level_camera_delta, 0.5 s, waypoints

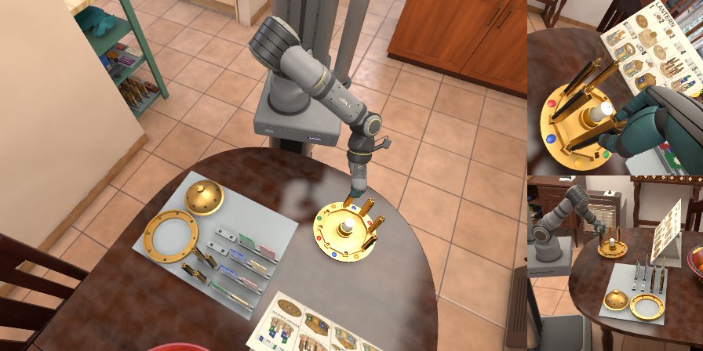R 250 775 378, -1 100 0, -10 0 -99, 3, tips 13 27 104, 13 48 106, 5 37 55. Base. Camera 918, -2 87 49, 100 2 0

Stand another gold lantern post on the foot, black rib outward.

R500509500500500500497t500507498i501493498m500500501 B501500500
